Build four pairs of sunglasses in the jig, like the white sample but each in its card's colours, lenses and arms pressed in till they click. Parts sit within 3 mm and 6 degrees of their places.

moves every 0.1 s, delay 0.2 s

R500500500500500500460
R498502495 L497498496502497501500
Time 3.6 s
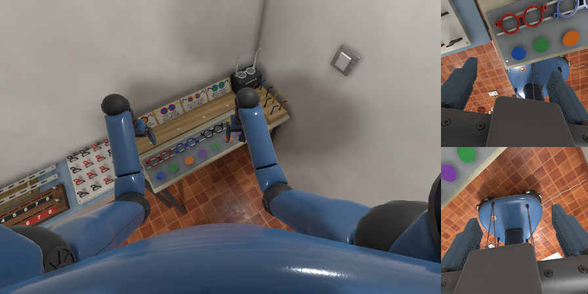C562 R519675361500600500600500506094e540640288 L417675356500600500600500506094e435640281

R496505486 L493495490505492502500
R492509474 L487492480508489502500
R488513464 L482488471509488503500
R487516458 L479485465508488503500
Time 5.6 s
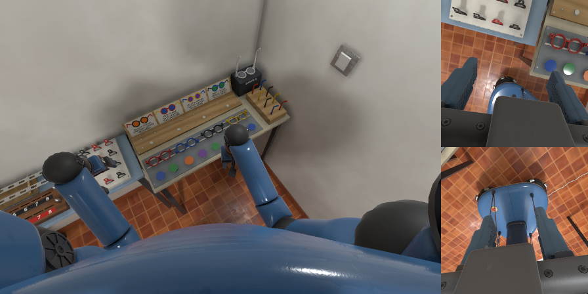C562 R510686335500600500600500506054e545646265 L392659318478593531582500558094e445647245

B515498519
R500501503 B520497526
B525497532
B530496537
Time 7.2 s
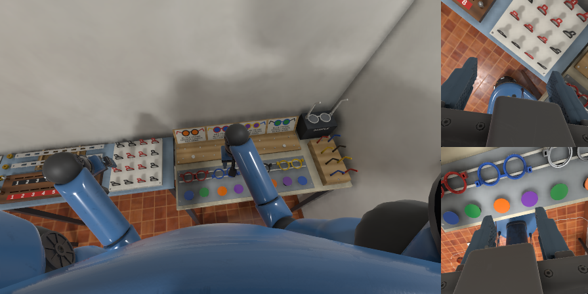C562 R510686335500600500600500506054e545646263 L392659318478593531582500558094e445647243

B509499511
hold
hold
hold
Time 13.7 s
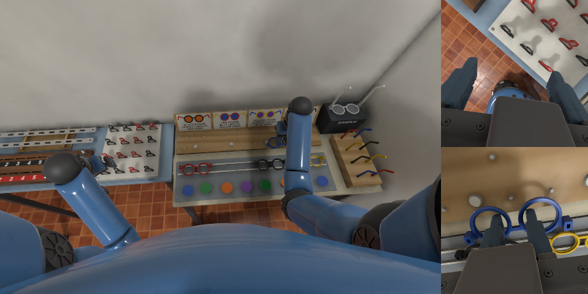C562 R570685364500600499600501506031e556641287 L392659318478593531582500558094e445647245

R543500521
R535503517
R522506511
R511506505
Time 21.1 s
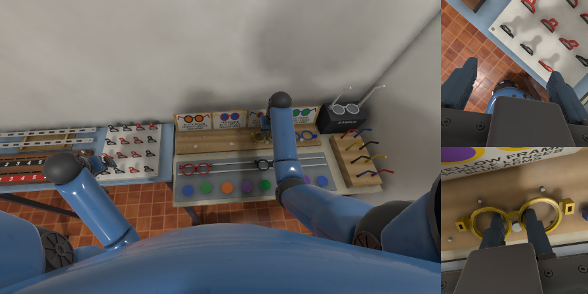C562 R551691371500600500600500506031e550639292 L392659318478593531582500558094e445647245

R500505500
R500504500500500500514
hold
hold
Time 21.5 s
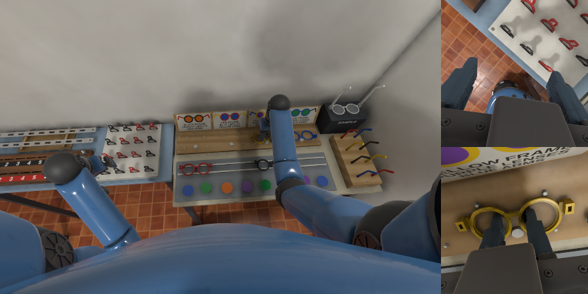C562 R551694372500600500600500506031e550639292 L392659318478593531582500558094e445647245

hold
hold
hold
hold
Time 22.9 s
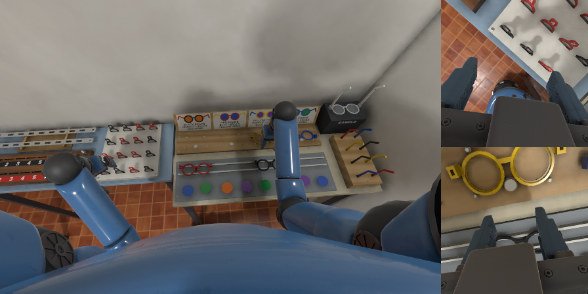C562 R551685354500600501600500504054e550644276 L392659318478593531582500558094e445647245

R501509480
R500506491500501500500
hold
hold
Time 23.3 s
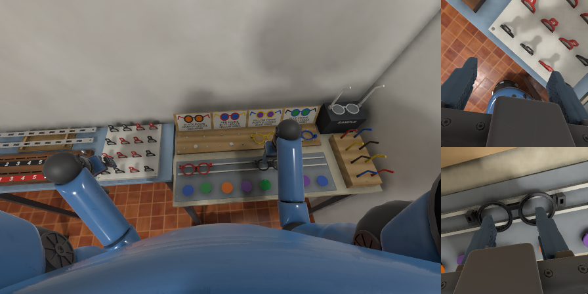C562 R552687339500600500600500502054e550647261 L392659318478593531582500558094e445647245

hold
R501508500500498500500
R501516501500497500500
R500514501500498500500
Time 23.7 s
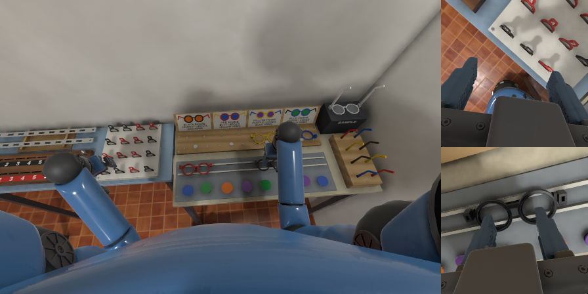C562 R551688338500600500600500501054e550647260 L392659318478593531582500558094e445647245

R500508500
hold
hold
R500500500500500500473
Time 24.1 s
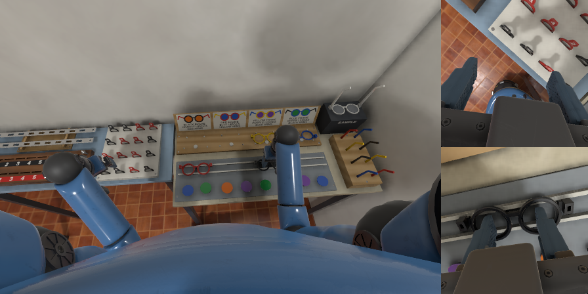C562 R552693338500600500600500504054e550647259 L392659318478593531582500558094e445647245

hold
hold
hold
hold
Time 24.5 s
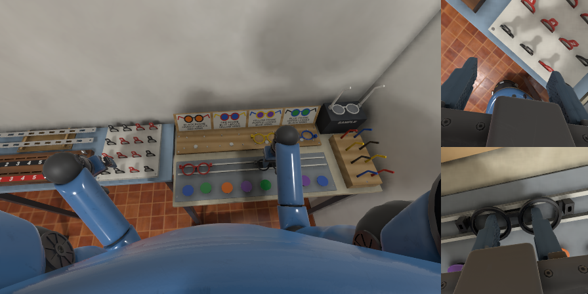C562 R552693339500600500600500504037e550647259 L392659318478593531582500558094e445647245

hold
R500499500500500500495
R499489500
R496480501
R486481505
R476486508500499500500
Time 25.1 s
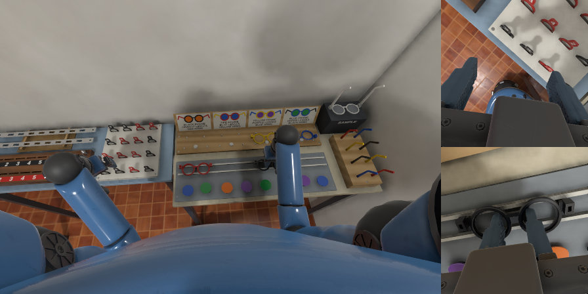C562 R552691338500600500600500504031e550647260 L392659318478593531582500558094e445647245

R465493512
R456498515
R452500516
R452500515
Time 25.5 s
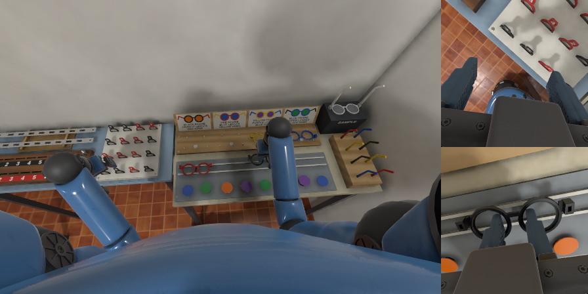C562 R542685342500600500600500505031e549646265 L392659318478593531582500558094e444647245

R452499516
R453499516
R452500516
R452500516500499501500
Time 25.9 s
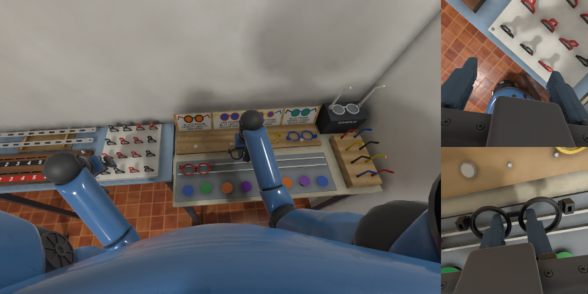C562 R520685349501600500600499505031e544644275 L392659318478593531582500558094e445647245

R452499516
R452499515
R452500516
R453500516
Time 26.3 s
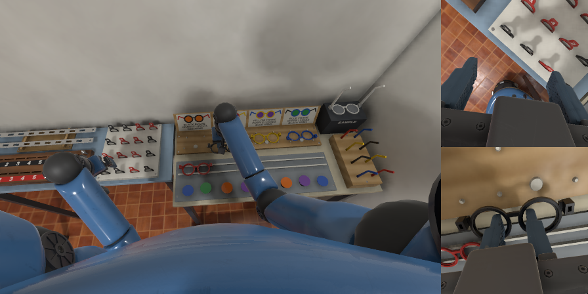C562 R499685356500600500600500506031e534640286 L392659318478593531582500558094e445647245

R455499515
R460500513
R472504509
R484508505
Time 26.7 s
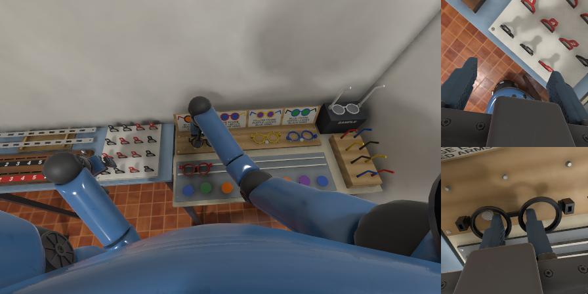C562 R478685363500600500600500506031e522631297 L392659318478593531582500558094e445647245

R494506502
R498501501
hold
hold
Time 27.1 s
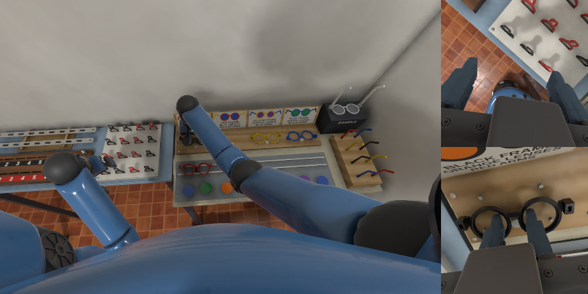C562 R470688366500600500600500506031e516626301 L392659318478593531582500558094e445647245

R501506500500499500500
R501512500
R500511500
R500508500
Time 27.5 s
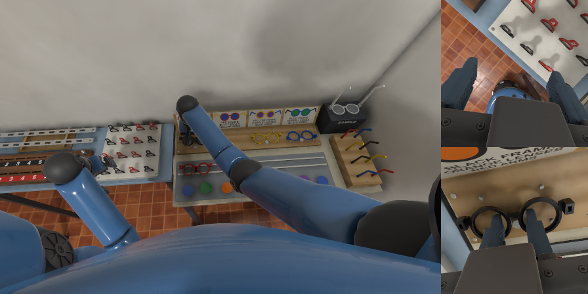C562 R470689366500600500600500507031e516626301 L392659318478593531582500558094e445647245

R500506500
R500504500500500500514
R500502500
hold
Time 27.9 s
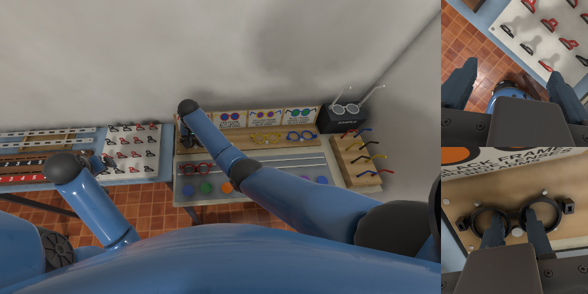C562 R470693366500600500600500507031e516625301 L392659318478593531582500558094e445647245

hold
hold
hold
hold
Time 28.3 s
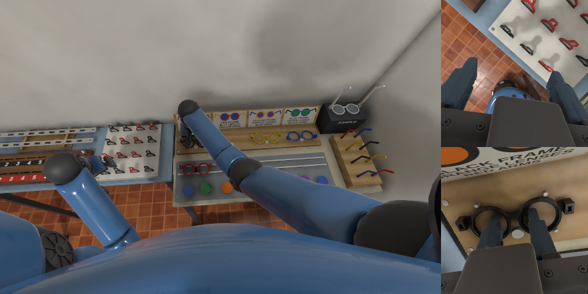C562 R470694366500600500600500507043e516625302 L392659318478593531582500558094e445647245

hold
R500488498
R501478495500500500509
R501479485
R502486473
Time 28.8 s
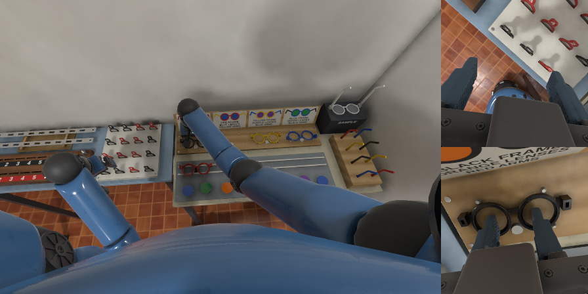C562 R470689365500600500600500507045e517627300 L392659318478593531582500558094e445647245

R503493461
R504498452
R505501450
R504502454
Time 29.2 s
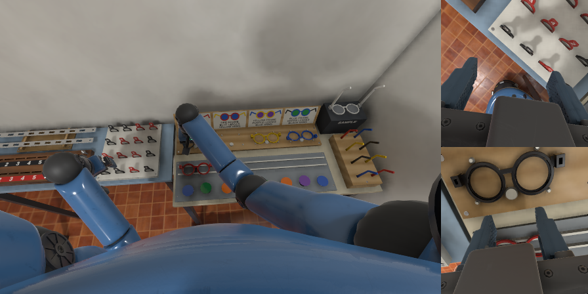C562 R471685352500600500600500507054e520633292 L392659318478593531582500558094e445647245

R503505467
R502508480
R501506491
hold
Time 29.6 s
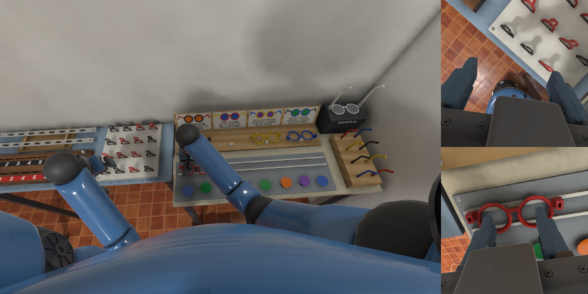C562 R472686335500600501600500507054e526640279 L392659318478593531582500558094e444647245

R499500500
hold
R500501500
R499508500
R499515500
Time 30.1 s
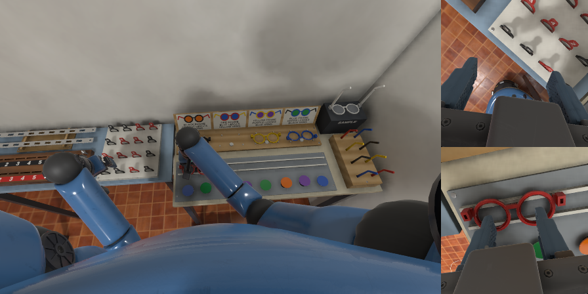C562 R472688334500600500600500507054e527641277 L392659318478593531582500558094e445647245

R499514500
R500508501
R500503500
hold
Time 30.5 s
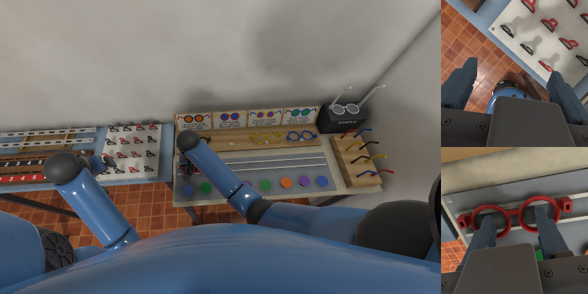C562 R472693334500600500600500507054e528641277 L392659318478593531582500558094e445647245

hold
R500501500500501500473
hold
hold
hold
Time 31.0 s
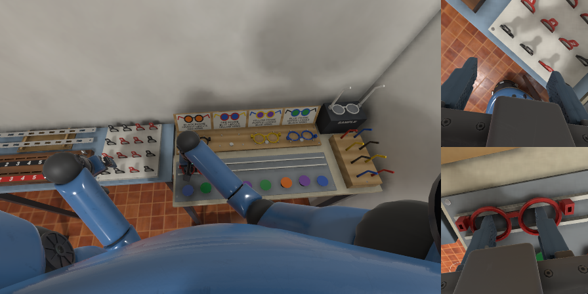C562 R472693334500600500600500506054e527641277 L392659318478593531582500558094e445647245

hold
hold
hold
hold
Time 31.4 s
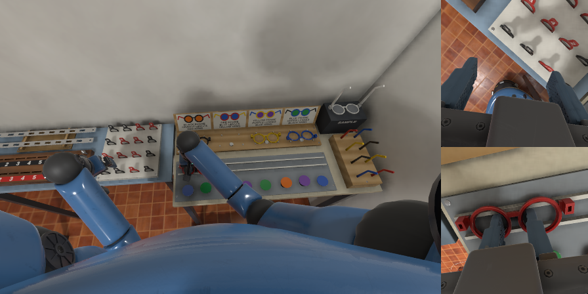C562 R472693334500600500600500506031e527641277 L392659318478593531582500558094e445647245

R500499500499500500495
R501490501
R503480503500500500500
R510480509
R518486516
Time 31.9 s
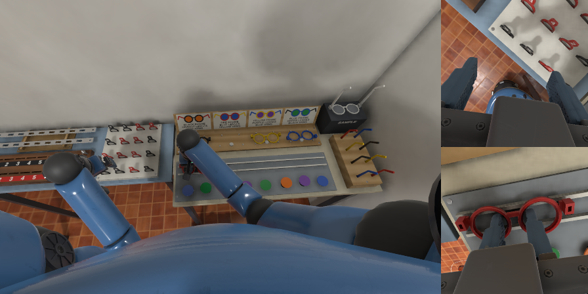C562 R472690334500600500600500506031e527641277 L392659318478593531582500558094e445647245

R527492525
R533497531
R536500533
R537501534
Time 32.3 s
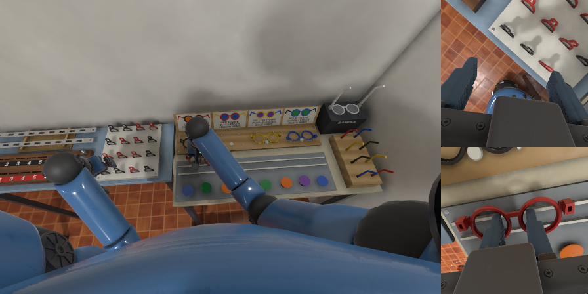C562 R481685343500600500600500506031e529640280 L392659318478593531582500558094e445647245

R537500534
R536499533
R534500531
R530501528
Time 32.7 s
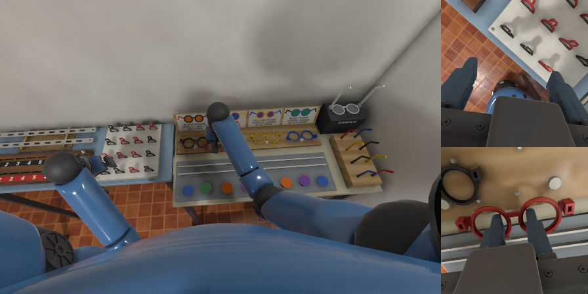C562 R498685358500600500600500506031e533639286 L392659318478593531582500558094e445647245

R522505520
R513507512
R506505505
R501501501
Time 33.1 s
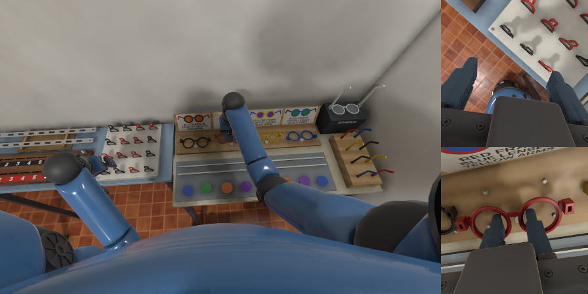C562 R509687368500600499600500506031e536637293 L392659318478593531582500558094e444647245

hold
hold
R500507500
R499513500500499500500
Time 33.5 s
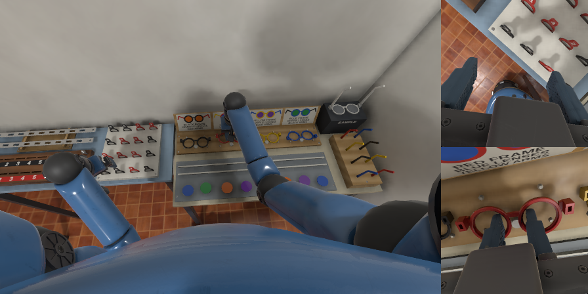C562 R510688369500600500600500506031e536636294 L392659318478593531582500558094e445647245

R499512500
R500508499
R500506499
R500505500500500500514
